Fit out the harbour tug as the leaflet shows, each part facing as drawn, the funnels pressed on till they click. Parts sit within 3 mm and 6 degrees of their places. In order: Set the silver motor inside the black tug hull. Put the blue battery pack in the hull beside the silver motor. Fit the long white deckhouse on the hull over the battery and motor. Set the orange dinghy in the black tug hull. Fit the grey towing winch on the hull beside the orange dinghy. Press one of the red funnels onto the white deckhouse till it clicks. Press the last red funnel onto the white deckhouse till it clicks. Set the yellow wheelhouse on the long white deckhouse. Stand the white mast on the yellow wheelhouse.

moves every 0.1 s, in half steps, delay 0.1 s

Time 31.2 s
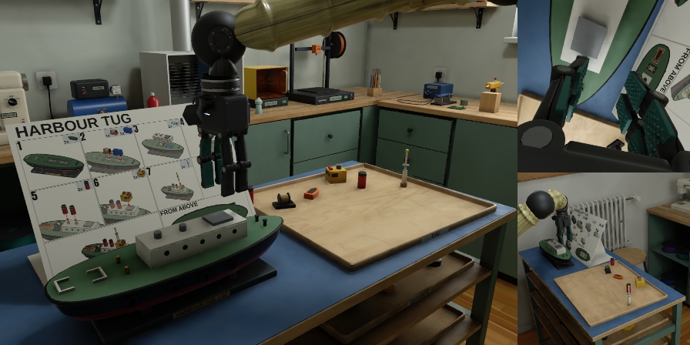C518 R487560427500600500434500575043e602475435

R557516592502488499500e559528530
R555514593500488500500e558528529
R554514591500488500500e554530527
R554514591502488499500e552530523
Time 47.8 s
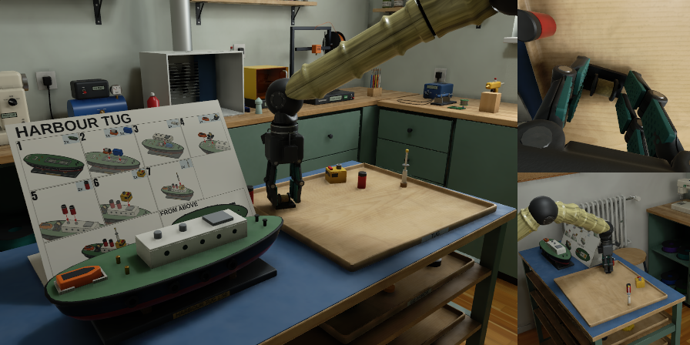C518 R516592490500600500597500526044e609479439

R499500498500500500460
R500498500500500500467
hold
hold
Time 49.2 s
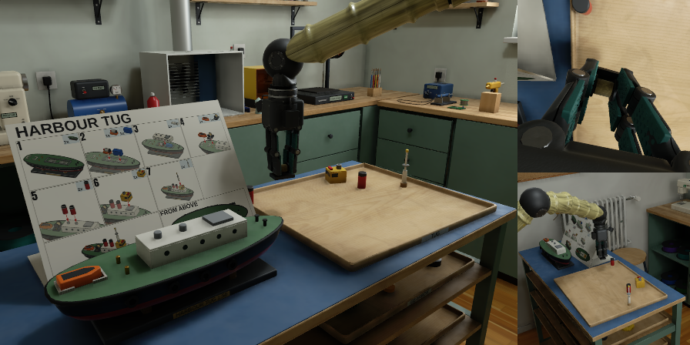C518 R513569481500600501591500541025e615468433

R476468396500454500500e505476482
R475480394500454500500e502482484
R470486395497452499500e494486487
R468488394497452499500e485488488
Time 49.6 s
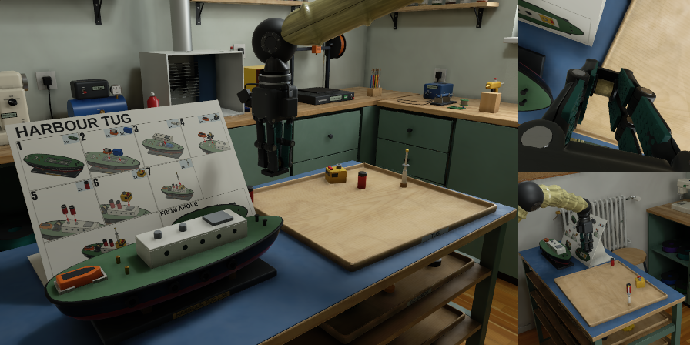C518 R508561459500600501572499569025e617462429

R462488396499452498500e477490487
R457488399500452500500e467494486
R447488403498452501500e459496486
R442486406497452499500e450500486
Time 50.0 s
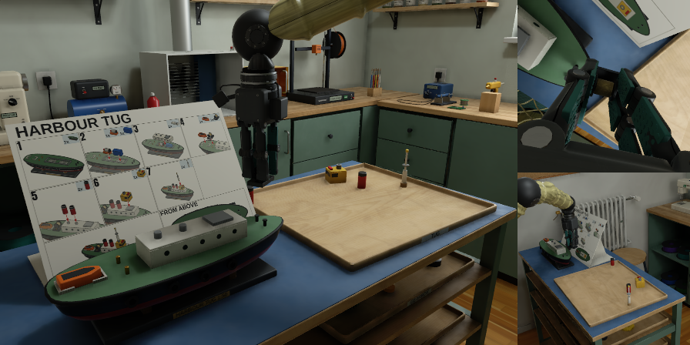C518 R500558437501600501543499590025e612459426

R436488411497454499500e441504484
R429488415498454501500e436506483
R423488421498452501500e430510482
R421488425498452501500e425514478
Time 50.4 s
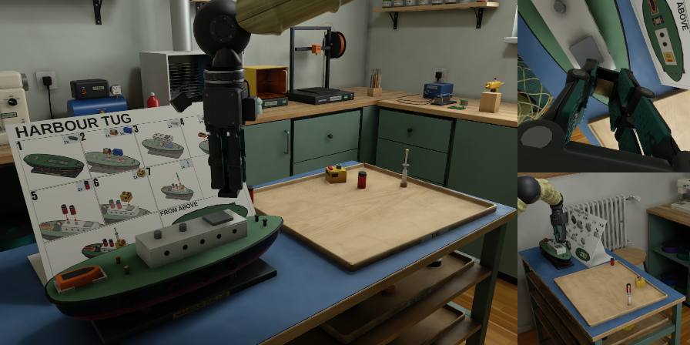C518 R486555417501600501508499600025e599459422

R417490426498452501500e421518476
R415492430499452503500e420522474
R414500432501452502500e419526472
R416514436500454500500e418532471
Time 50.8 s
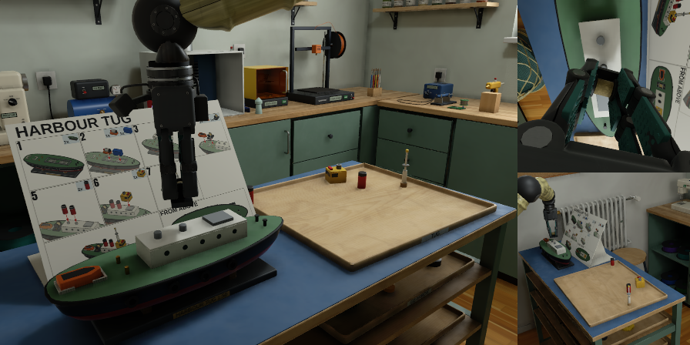C518 R467553401501600500472500596025e582463416

R428536442498460501500e424538476
R443556454499468503500e437540485
R468558473499480503500e458534494
R486548490501490502500e479524502
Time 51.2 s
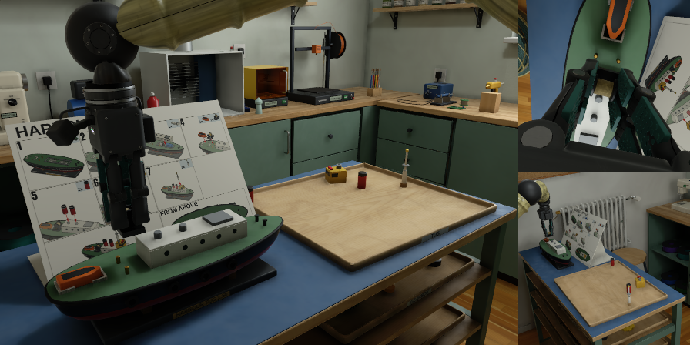C518 R451560389501600500444500583025e565471411

R497532499e493514504
R502518499
R502508499
R500504500
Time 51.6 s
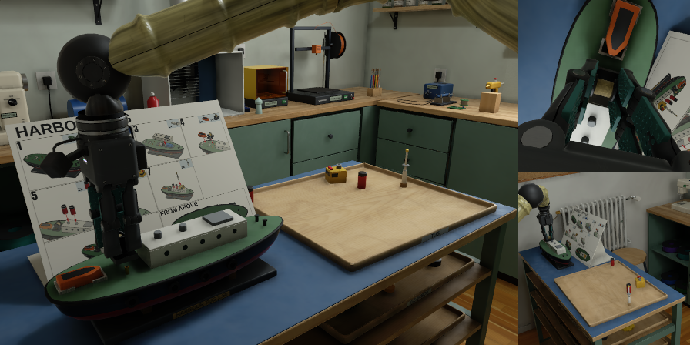C518 R450568388500600501440500580025e562474411

R500504500
hold
R500500500
hold
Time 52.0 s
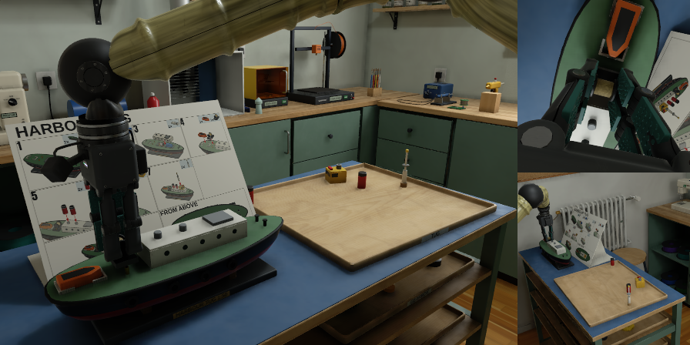C518 R450569388500600501440499580025e561475411

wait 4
R500502500
R500506500498502501500
R500508500
R500508500500500500500
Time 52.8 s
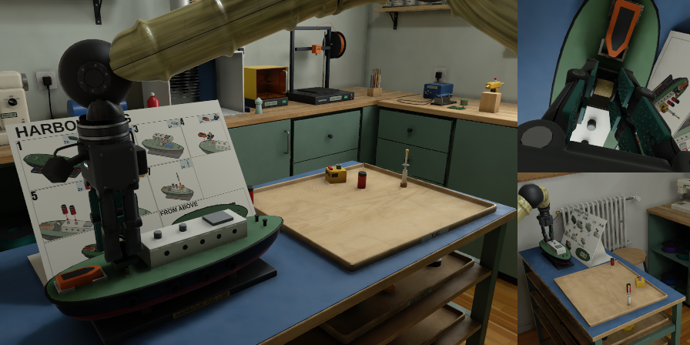C518 R449569388500600501441500581025e561475411

R500508500
R500508500
R500510500
R500510500
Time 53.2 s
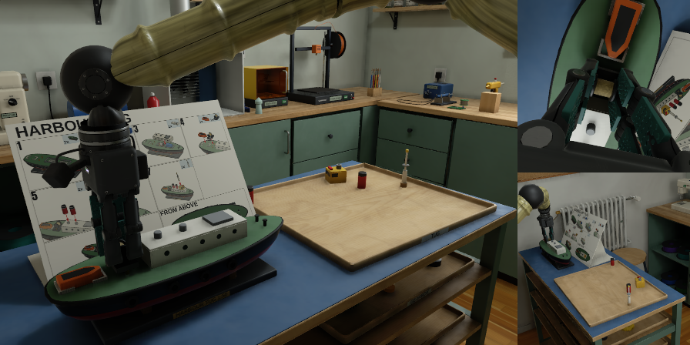C518 R449571388500600501441500581025e561475412

R499508498
R501508497
hold
hold
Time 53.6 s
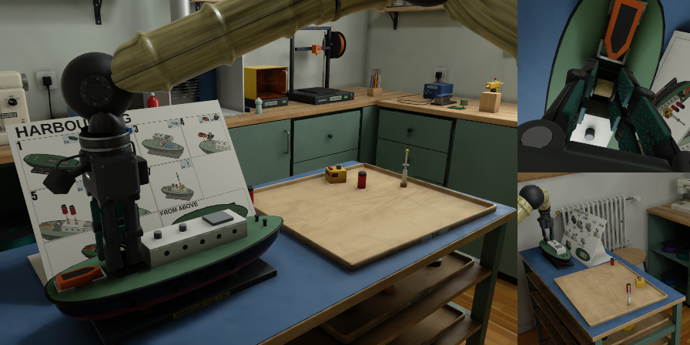C518 R449573388500600501441499581025e560476412

hold
R500502500500500500513
hold
hold
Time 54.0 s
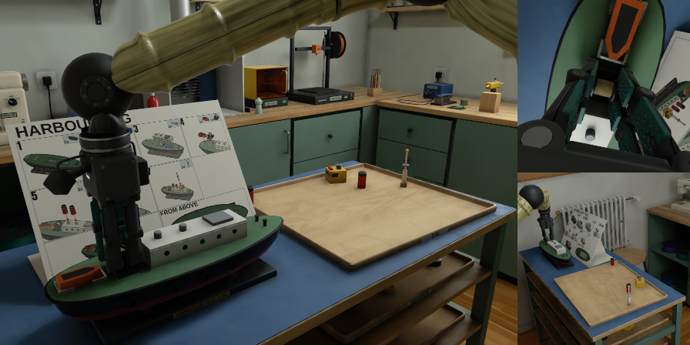C518 R450573388500600501441499581030e560476411

hold
hold
hold
R499482498
R501460502
